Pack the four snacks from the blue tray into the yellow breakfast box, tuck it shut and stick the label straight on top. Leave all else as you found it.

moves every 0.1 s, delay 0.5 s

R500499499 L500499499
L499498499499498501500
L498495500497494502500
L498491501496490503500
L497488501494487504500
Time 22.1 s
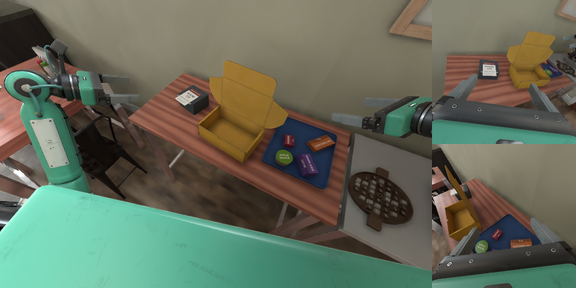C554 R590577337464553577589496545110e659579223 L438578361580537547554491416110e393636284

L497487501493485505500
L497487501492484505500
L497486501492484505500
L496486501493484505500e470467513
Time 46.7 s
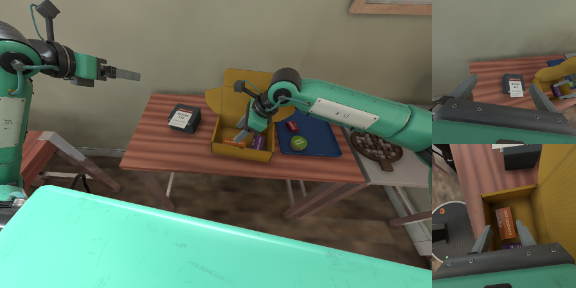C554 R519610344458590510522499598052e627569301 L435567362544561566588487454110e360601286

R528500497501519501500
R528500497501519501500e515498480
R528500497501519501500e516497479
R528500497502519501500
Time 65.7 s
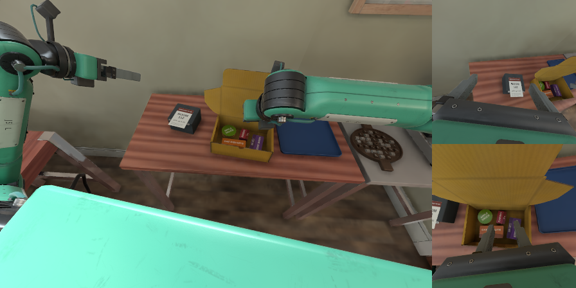C554 R531595345499584554600500503040e624554304 L435568362544561566588487454110e360601286

hold
R501499499
hold
hold
hold
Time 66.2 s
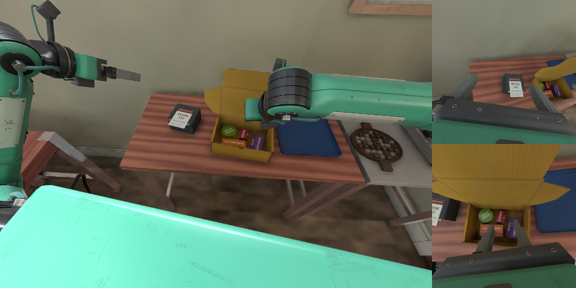C554 R531594344498584553600500504040e624553304 L435568362544561566588487454110e360601286

R501500499 B496500500
B485499500
B470498501
B456497501
B447497501
B443497501
B444497501
B450497501
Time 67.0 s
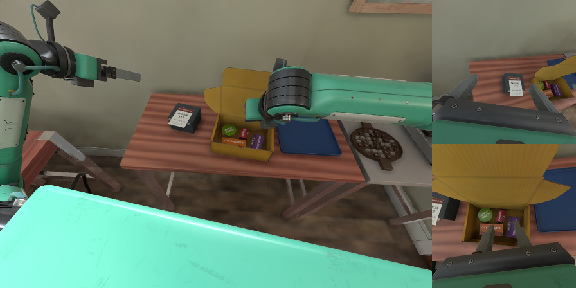C555 R532594343498585553600500504040e624553302 L435568361544561566588487454110e360601285

B461497501
B475498501
B490499500
hold
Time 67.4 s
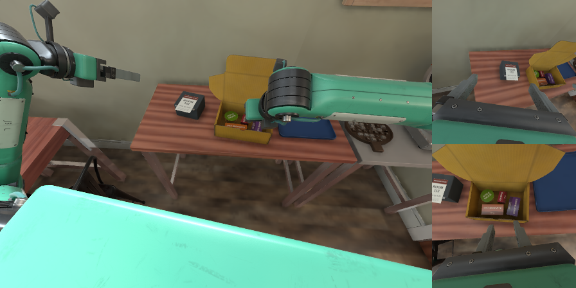C554 R532594344498584554600500504040e625553304 L435567361544561566588487454110e360601286

hold
hold
hold
hold
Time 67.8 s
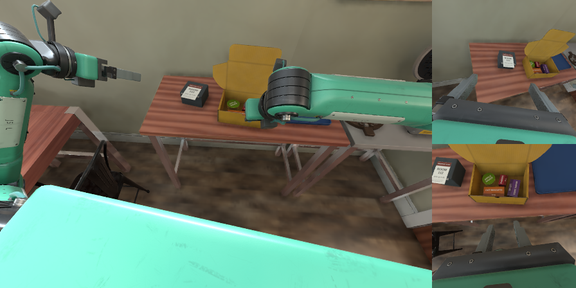C554 R532594345498584554600500504040e625553305 L435567362544561566588487454110e360602288

hold
R502499500500499500504 L502499500500501500460
R506496505501496501500 L510497503500504501460
R511493511501492501500 L520496507500507503460
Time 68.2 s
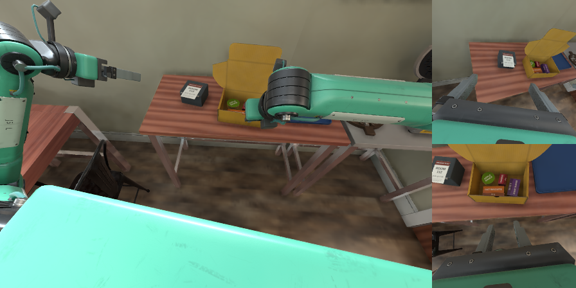C554 R532594344498585553600500504040e625553303 L435568362544561566588487454110e360601286

R517491518502487502500 L531494512500511504460e507484530
R521489523502483502500 L539493515500515505475e518487541
R523488524502482503500 L543493517499516505500e527492547
R523488524502482503500 L543493517499516505500e533495548
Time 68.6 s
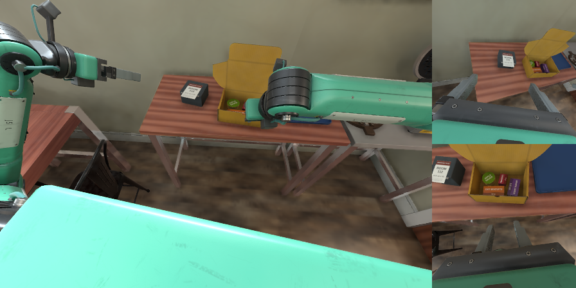C554 R532594344498584553600500504044e625553304 L435568362544561566587487453109e360601286

R522488524503481503500 L543493517500517505500e537496545
R522486524503481503500 L542492516500517505500e539494542
R523486523503482502500 L541492516500516505500e540492539
R523487523503482502500 L541493516500516505500
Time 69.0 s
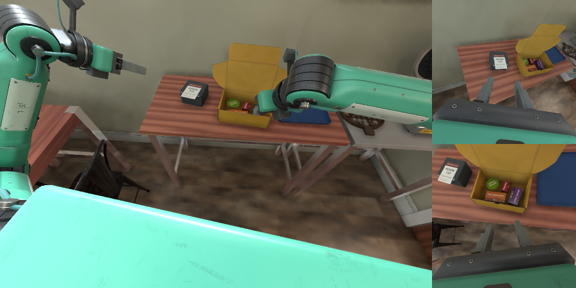C554 R538591352487583554598501522044e634553295 L447566367550564558580491440044e364596298

R522487523503481502500 L542494517500517505500
R522487523503481503500 L541493517499517506500
R522487523503481503500 L540493516499516505500
R522487523503482502500 L540493516500516505500
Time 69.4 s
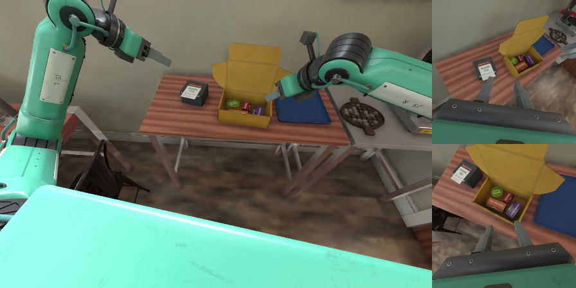C554 R547586362469580551588504548044e642554285 L465564375558569544563496423044e378593318

R520488523503482502500 L540493516500516505500
R519490523503481502500 L540493516500516505500e546481521
R514493524503481502500 L539493516500516505500e547480518
R507496527503482502500 L539494516500516505500e545474516
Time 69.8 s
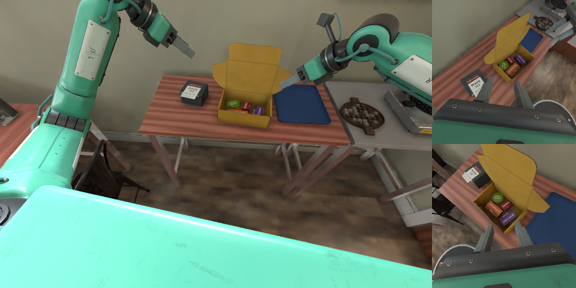C554 R557580373454577543572504569044e645556282 L482561383561574528543500410044e395587332

R498503529503482502500 L538495517500516505500e538463514
R490510529503483502500 L536498519500516505500e539462511
R481518523502488501500 L533503521500515505500e546470507
R474524515501494500500 L530511521500514504500e547477504
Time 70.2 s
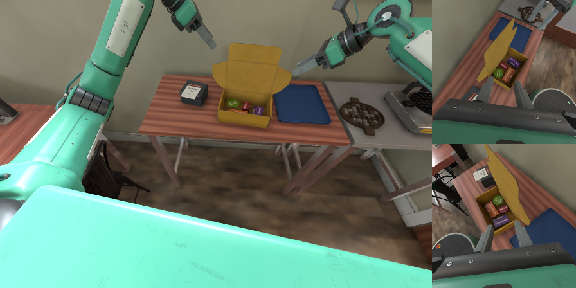C554 R566576383441574532550503586044e641558286 L499558390560579513520501402044e413579342

R472527509501498500500 L525518514500510503500
R473526506 L517523505500505502500
R475523504 L512523500
R479519503 L509520498
